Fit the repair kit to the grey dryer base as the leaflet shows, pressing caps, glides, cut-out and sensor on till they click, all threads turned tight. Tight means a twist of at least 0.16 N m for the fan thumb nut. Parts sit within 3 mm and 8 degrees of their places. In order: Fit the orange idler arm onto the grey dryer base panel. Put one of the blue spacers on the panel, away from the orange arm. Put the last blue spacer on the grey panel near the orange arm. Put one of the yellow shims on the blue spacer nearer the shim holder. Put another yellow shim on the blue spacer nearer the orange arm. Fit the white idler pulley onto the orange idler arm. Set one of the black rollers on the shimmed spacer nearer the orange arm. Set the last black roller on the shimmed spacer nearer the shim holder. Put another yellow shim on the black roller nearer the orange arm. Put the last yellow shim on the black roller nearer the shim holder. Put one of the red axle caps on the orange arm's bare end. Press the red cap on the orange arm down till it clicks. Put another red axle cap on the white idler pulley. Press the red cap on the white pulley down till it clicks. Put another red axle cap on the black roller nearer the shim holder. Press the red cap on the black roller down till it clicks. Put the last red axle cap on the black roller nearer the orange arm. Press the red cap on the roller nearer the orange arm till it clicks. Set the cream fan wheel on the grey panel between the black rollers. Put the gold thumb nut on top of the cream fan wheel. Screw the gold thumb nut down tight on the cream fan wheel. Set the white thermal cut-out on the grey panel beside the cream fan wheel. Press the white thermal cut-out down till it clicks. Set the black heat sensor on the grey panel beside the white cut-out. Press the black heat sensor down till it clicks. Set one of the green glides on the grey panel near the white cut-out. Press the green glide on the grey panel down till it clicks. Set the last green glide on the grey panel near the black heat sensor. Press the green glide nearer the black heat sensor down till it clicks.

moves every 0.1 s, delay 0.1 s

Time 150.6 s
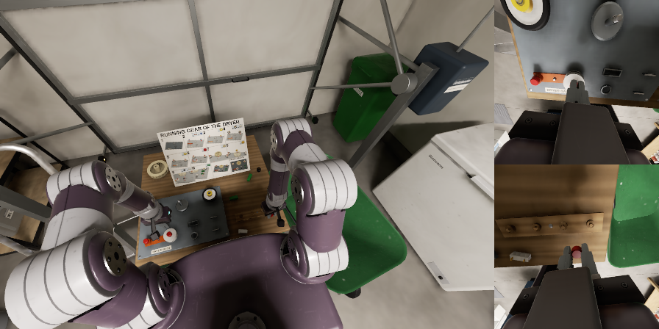C555 R520712330500600501593500536020e522586331 L409700315499600500599501515002e419579292

R447487519 L497482535
R446489519 L498488524
R446489517 L500494510
R444488517 L501497502
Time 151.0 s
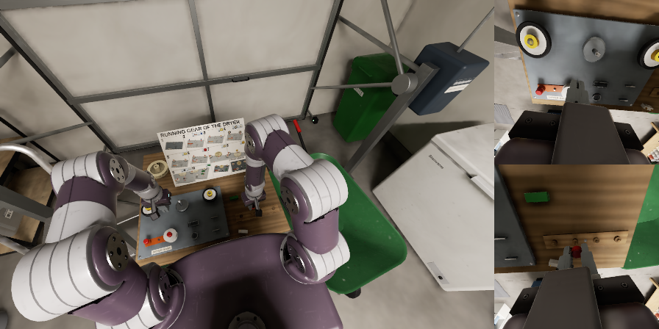C555 R499706337500600500593500536020e507580325 L408694328500600499599500515002e422576295

R444488518
R444489518
R445489518
R445489519
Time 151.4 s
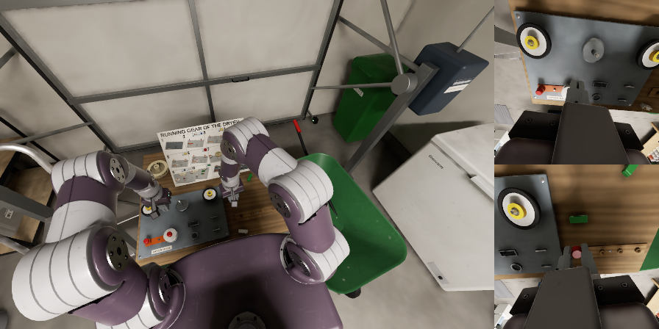C555 R476701345500600500593499537020e495580323 L409694329500600500599500515002e422576296

R445490519
R447493517
R458502513
R472511509
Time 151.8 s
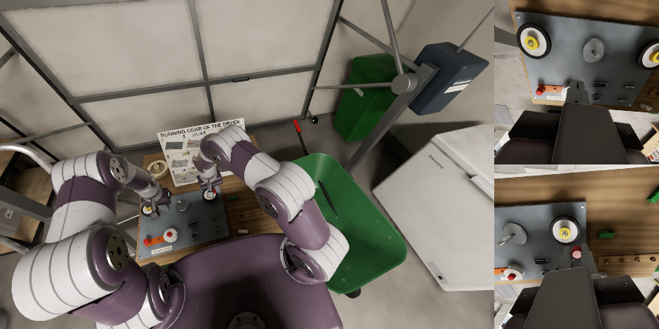C555 R454698352500600500593500537020e485585321 L409694328500600500599500515002e422576296

R486513505
R496509502
R501505499
R502503499
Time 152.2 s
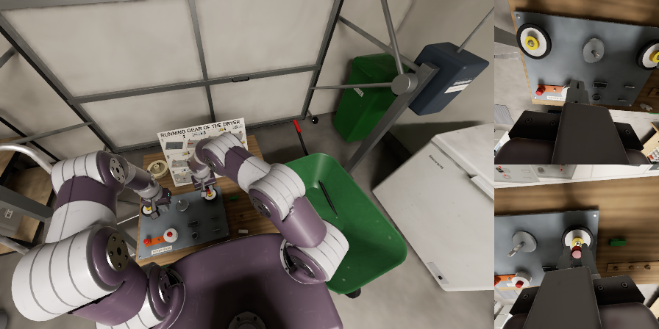C555 R448703354500600500593500537020e481592322 L409694328500600500599500515002e422576296

hold
hold
hold
hold
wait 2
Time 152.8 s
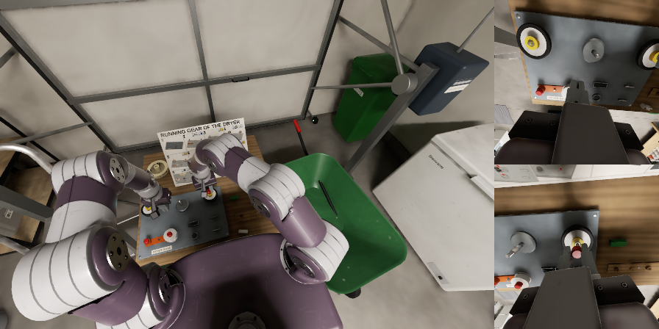C555 R448703354500600500593500537020e481593322 L409694328500600500599500515002e422576296

hold
R502499499
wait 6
R501502501
R501506502
R501509502
R501509501
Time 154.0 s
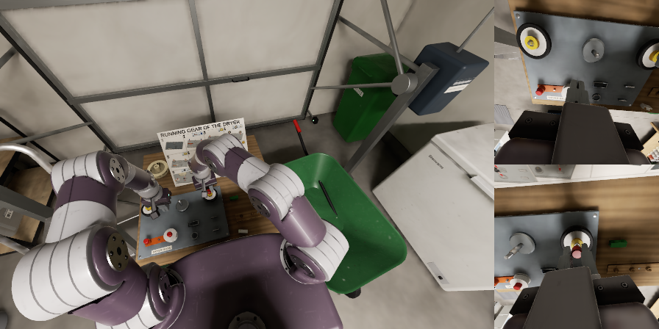C555 R448705355500600500593500537020e481594323 L409694328500600500599500515002e422576296

R501506500
R501503499
hold
hold
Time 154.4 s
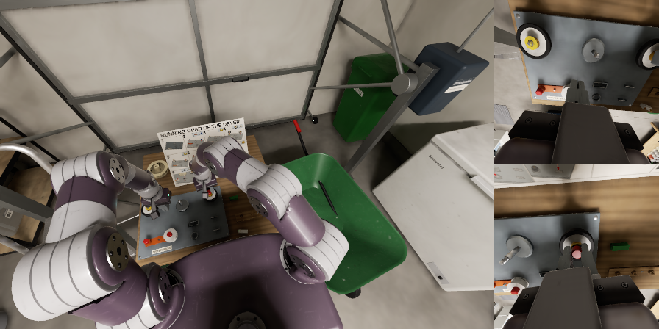C555 R448708355500600500593500537020e481597324 L409694328500600500599500515002e422576296

hold
R501500499500500500510
R501498499500500500509
R501491499
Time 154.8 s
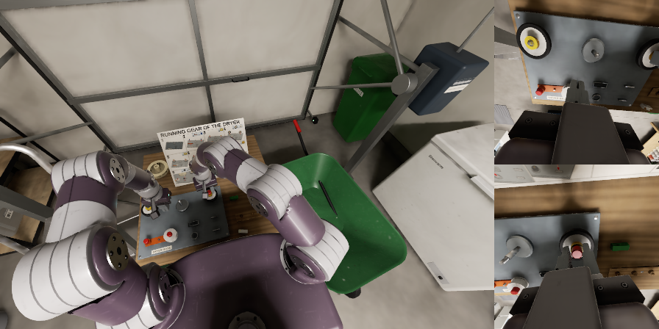C555 R448708355500600500593500537030e481597324 L409694328500600500599500515002e422576296

R502485498
R502488498
hold
hold
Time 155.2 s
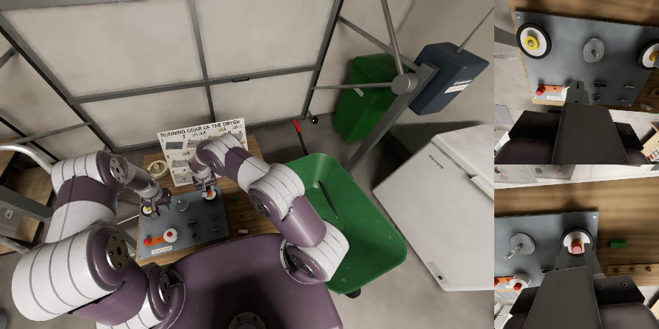C555 R449704355500600500593500537029e481593323 L409694328500600500599500515002e422576296

R501499500500500500477
hold
hold
hold
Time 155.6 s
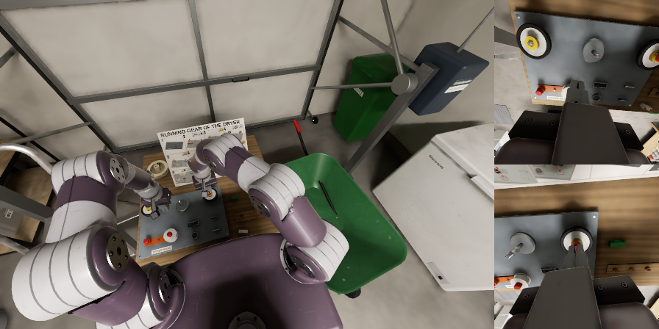C555 R449704355500600500593500537002e482593323 L409694328500600500599500515002e422576296

hold
R501502499
R501505499
R501504499
hold
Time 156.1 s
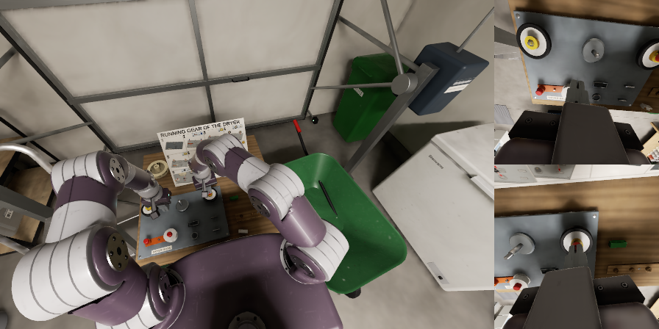C555 R449705355500600500593500537002e481594323 L409694328500600500599500515002e422576296

hold
R501503499
R501506499
R501509499
R501512499
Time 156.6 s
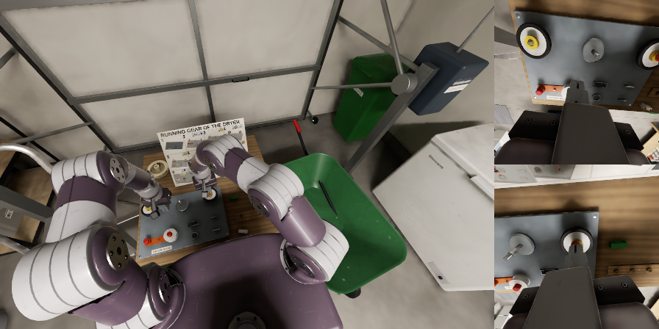C555 R448705355500600500593500537002e481595323 L408694329500600500599500515002e422576296

hold
hold
R501506499
R501501499
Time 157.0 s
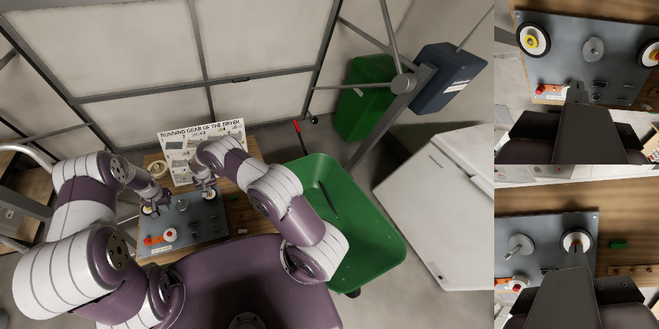C555 R448705356500600501593500537002e480595324 L408694329500600500599500515002e421577297

R501500499
hold
hold
R502492499 L502489499501505500505
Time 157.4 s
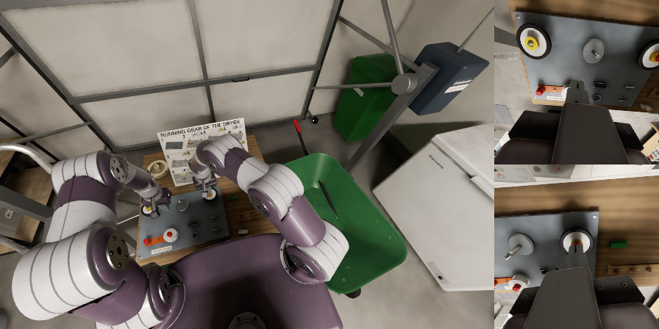C555 R449705355500600500593500537002e481594323 L409694329500600500599500515002e422576296

R505484497 L502478500500511500509
R519479491 L502466500500521500500
R535480483 L503458500500529500507
R545485478 L503456500500533500500
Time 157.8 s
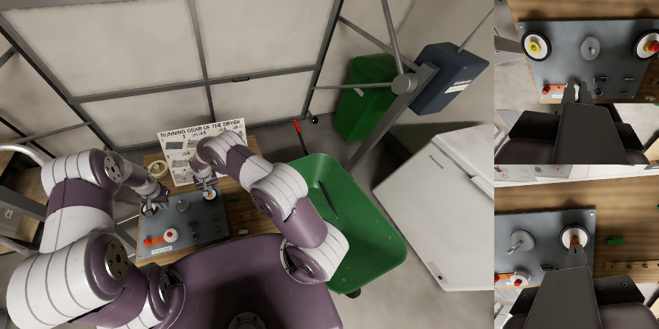C555 R452700353500600500593500537002e484588322 L409686328500600500600500499011e424570292

R549491476 L503457501500534500506
R550495476 L502460501500534500500
R549496476 L502460502499534500507
R550496476 L502457502499535500500
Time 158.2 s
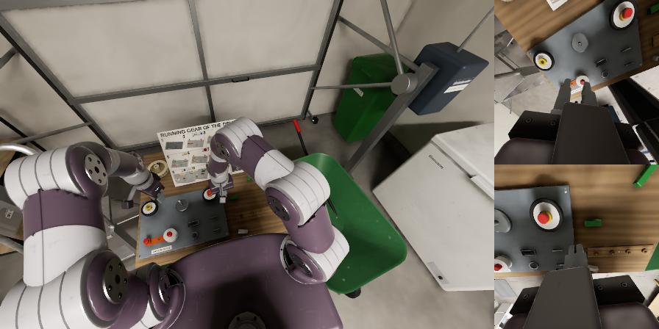C555 R470696345499600501593501537002e492577320 L409669329500600501588500453024e427560285

R549496476 L503456501500533500500
R549496476 L503462500500525500500
R547496477 L502472499500516500500
R536496482 L501485500500508500500
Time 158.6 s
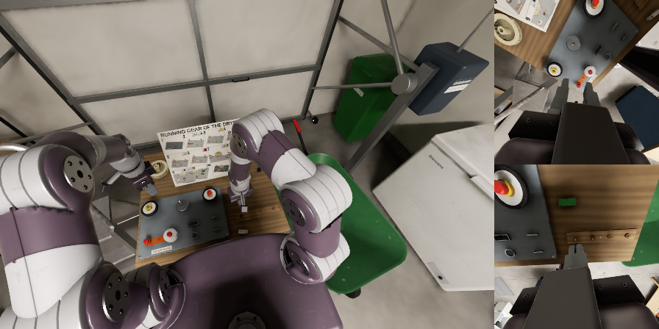C555 R490694335499600501593501537002e502570318 L410652330500600501559500420031e430552278

R524498488 L500495500500503500503
R512499494
hold
hold
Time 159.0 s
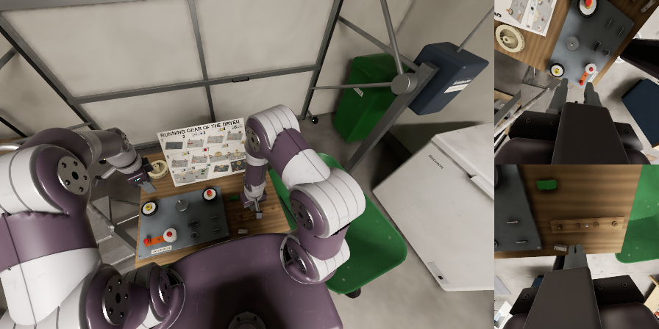C555 R501694330499600501593500537002e508568317 L410648330501600501553500415034e430551277

L501499499
hold
hold
R501500499
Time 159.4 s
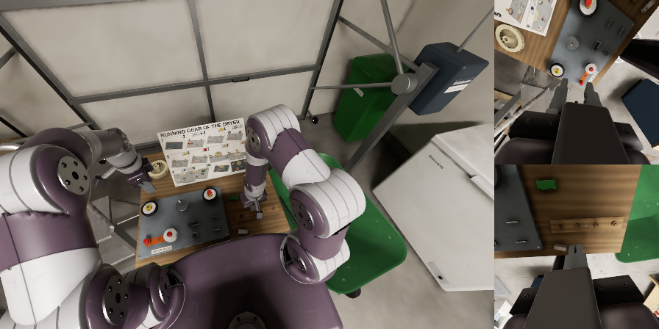C555 R501693330500600500593500537002e508568317 L410648330501600501553500415034e430551277

hold
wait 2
B506502496
B517506490
B530511483
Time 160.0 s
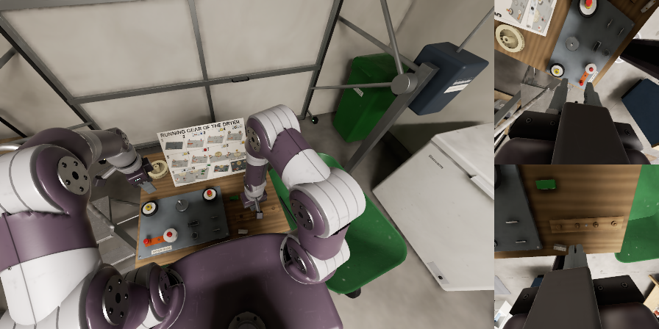C555 R501694330500600500593500537002e507568318 L410648331500600501553500415034e430551278

L497502504499500500500 B541516476
B550519471
B557520467
B561521464
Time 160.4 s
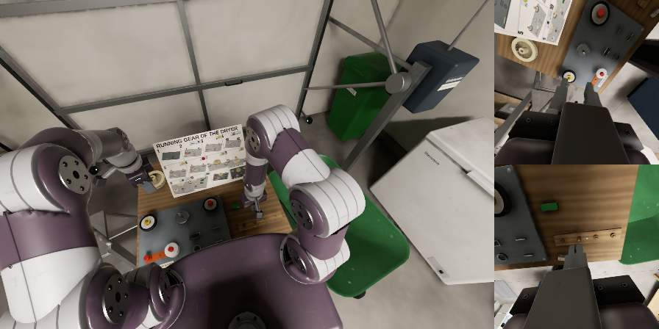C555 R501694330500600500593500537002e507568319 L409648331500600500553500415034e430551279

L502499500 B562522463
B561522464
B558521466
B551519470
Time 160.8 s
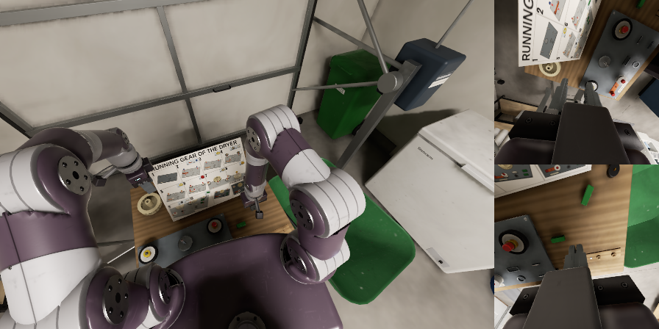C555 R501694330500600500593500537002e508568317 L410648330500600500553500415034e430551277

B542516475
B531511482
B519507489
hold
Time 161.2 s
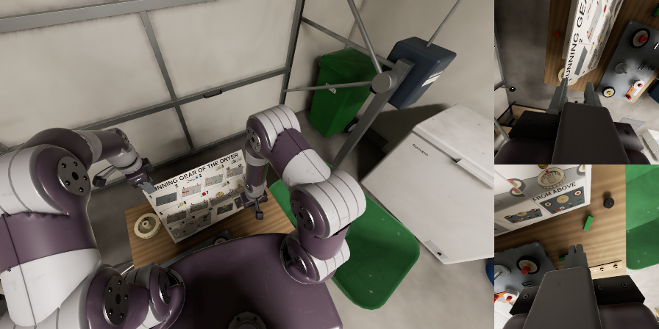C555 R502694328500600500593500537002e510568315 L411649329501600500553500415034e432551275

hold
hold
hold
hold
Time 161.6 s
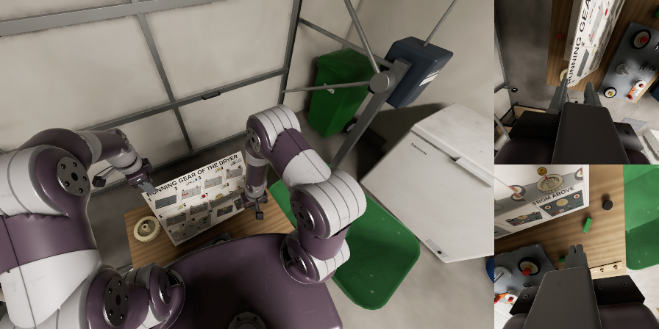C555 R501693329500600500593500537002e508568318 L410648330500600501553500415034e430551277

hold
hold
hold
hold
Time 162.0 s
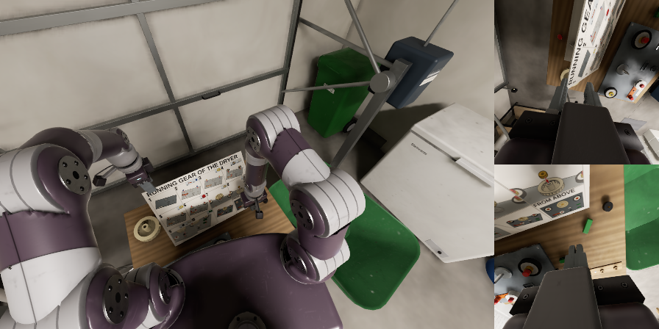C555 R501694329500600500593500537002e508568317 L410648330500600500553500415034e430551277

L499497507500504500500
Re500500499 L496497519501510499500e493501517
L495505533501519498500
L496516541502526497500
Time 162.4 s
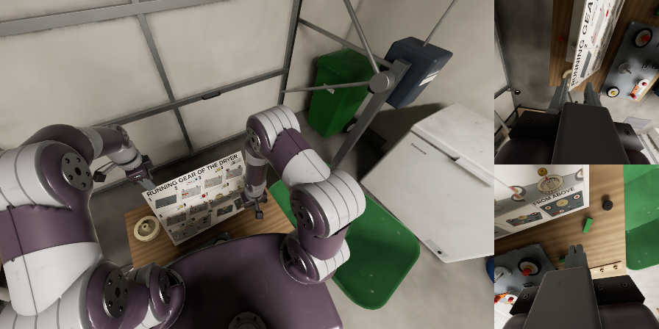C555 R501694330500600500593500537002e508568318 L409648334501600500548500412034e429552281

L500529542502530497500
L502538538502529496500
L503546528501525497500
L503551519501521497500
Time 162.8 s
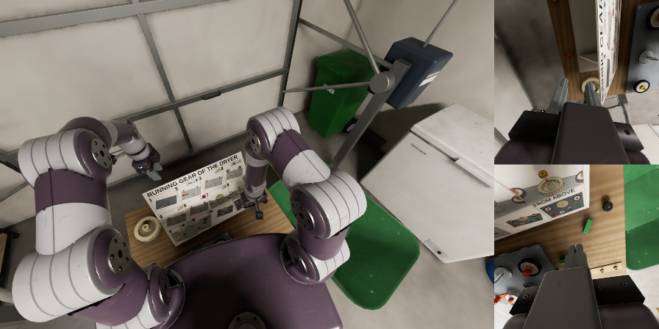C555 R501695329500600500593500537002e508569317 L409659350506600500511499401034e424563296

L503554512501519498500
L502556508502519498500
L501557505501522499500
L500556503501526500500
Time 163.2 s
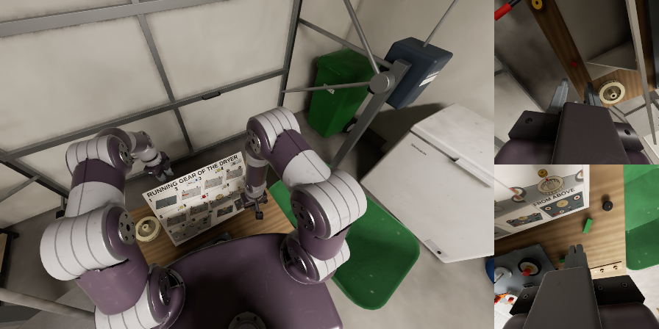C555 R501695329500600500593500537002e508569317 L410682357510599497482499402034e421579308

L500556502501529501500
Re500500500 L500554500502530501500e498542516
L501546499502525501500e499535512
L501533499501518501500
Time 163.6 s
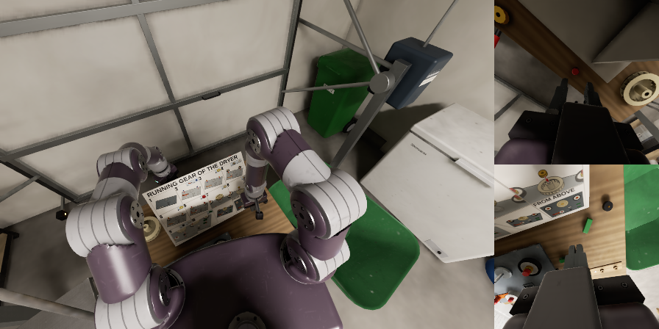C555 R501695329500600500593500537002e508569317 L409705358509599493445499416034e419598316

L500520499501509501500
L500510499501503500500
L500505499
L500502500
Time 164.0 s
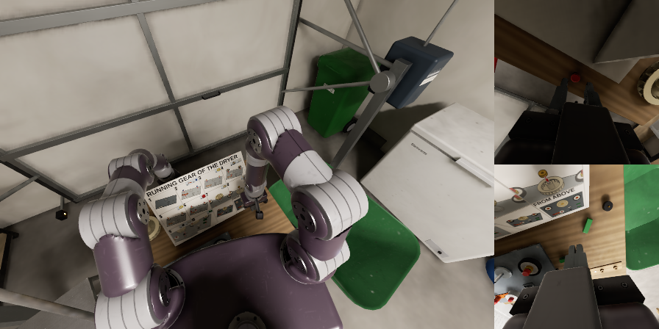C555 R501694329500600500593500537002e508568316 L409714358507599493432500427034e419605318

hold
L501499499
hold
hold
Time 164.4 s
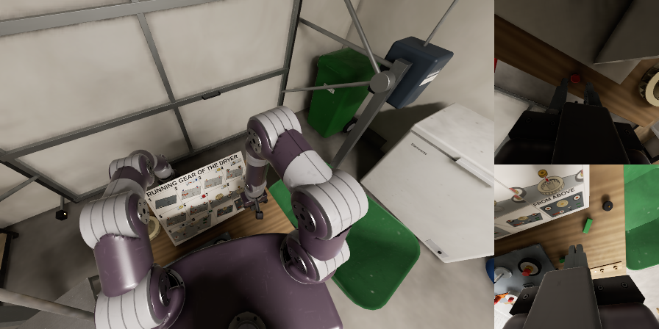C555 R501694329500600500593500537002e508568316 L409715358507600493432500427034e419606318

hold
L500509501
L500518502
L500522501
L500518501
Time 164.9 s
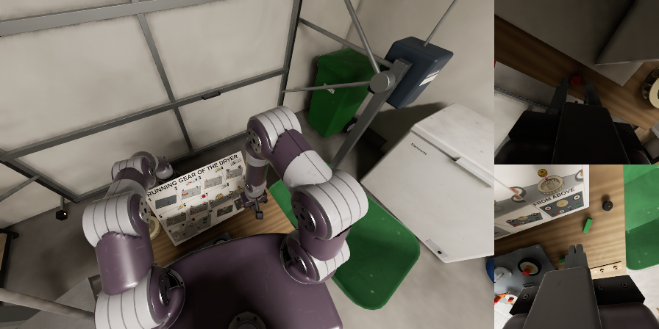C555 R501694329500600500593500537002e508568316 L409719359507599493432500427034e419610319

L500511500
hold
hold
L501498499500500500466
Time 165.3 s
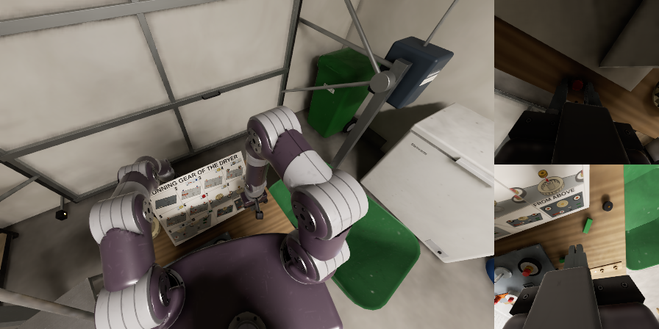C555 R501694329500600500593500537002e508568316 L409724359507599493432500427034e419615319

hold
hold
hold
hold
hold
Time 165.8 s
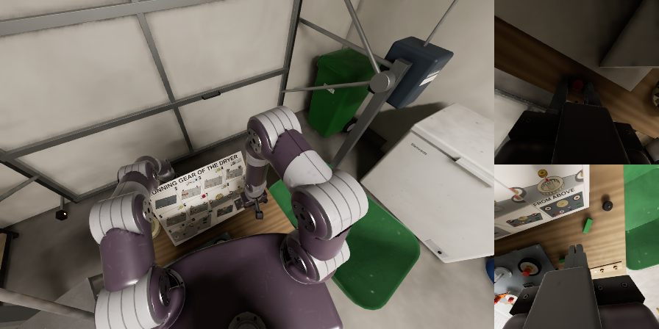C555 R501694329500600500593500537002e508568316 L409724359507599493432500427034e419615319

hold
hold
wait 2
L500491499
L499480498500501500500
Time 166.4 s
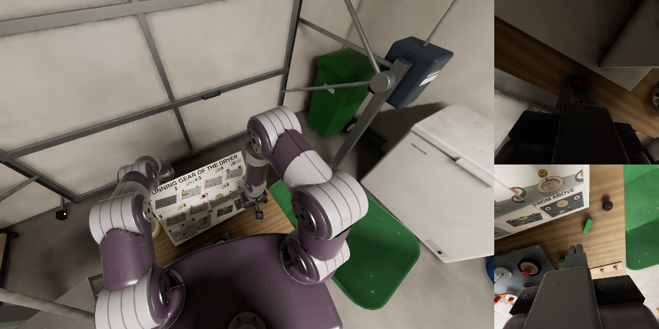C555 R501694329500600500593500537002e508568316 L409724359507599493432500427020e419615319

L494466494500500500500
L489456489500498500500
L482453483499495500500
L476455479499493500500
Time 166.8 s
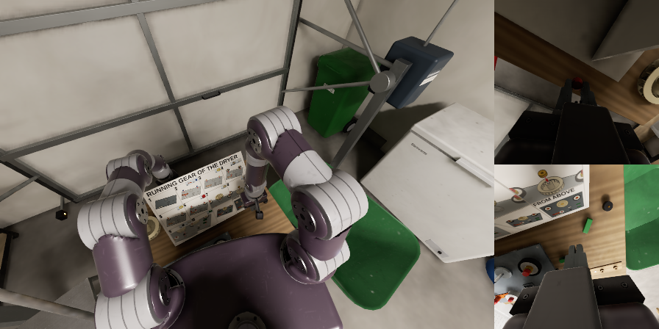C555 R501694329500600500593500537002e508568316 L407712357507600494432501426020e418603316

L471459476499491499500
L469461474499490499500
L469462473498490499500
L470462470498490500500
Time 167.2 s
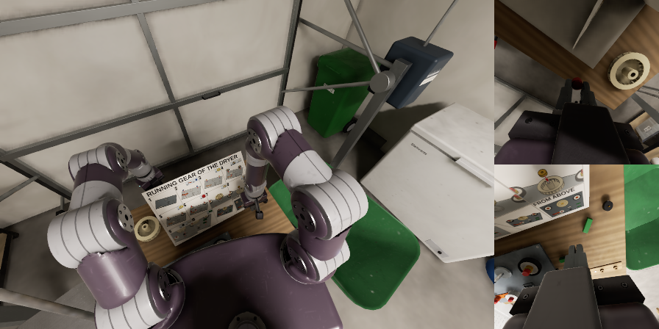C555 R501694329500600500593500537002e508568316 L396695349509599495442501419020e411587309

L475464466499490500500
L482465461499489500500
L494472455499490500500
L505479451499491500500
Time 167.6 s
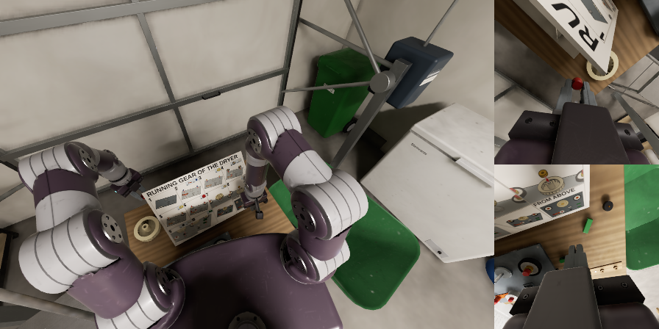C555 R501694329500600500593500537002e509568316 L385680336510599496454501411020e407573298

L517488453499491500500
L524496459499491500500
L525501465499487500500
L524503471499484499500
